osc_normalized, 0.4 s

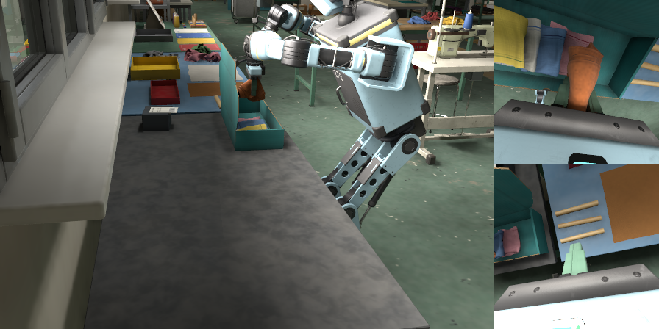R 401 -391 242, 48 0 -88, -1 -100 0, 0. L 485 -54 151, -1 -13 -99, -2 -99 13, 24. Base. Camera 893 1990 710, -17 -90 -40, -98 18 2

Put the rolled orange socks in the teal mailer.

[0.000, 0.000, 0.000, 0.000, 0.000, 0.000, 0.99, 0.027, -0.366, -0.087, -0.032, -0.008, 0.001, 0.59, 0.000, 0.000, 0.000]
